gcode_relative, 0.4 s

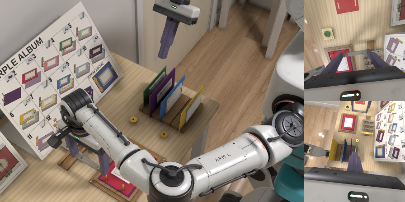R 483 103 1014, -4 50 -86, 100 4 -2, 0. L 468 476 895, 1 0 -100, 100 6 0, 99. Base. Camera -36 867 1915, 37 -51 -77, -80 -59 0

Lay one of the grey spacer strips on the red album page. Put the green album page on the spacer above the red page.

T1 G91 G1 X7.0 Y-9.2 Z-38.0 A-0.2 B-2.1 C0.9 S16.6
T2 G91 G1 X-59.1 Y-11.2 Z0.8 A0.2 B0.1 C0.0 S90.1
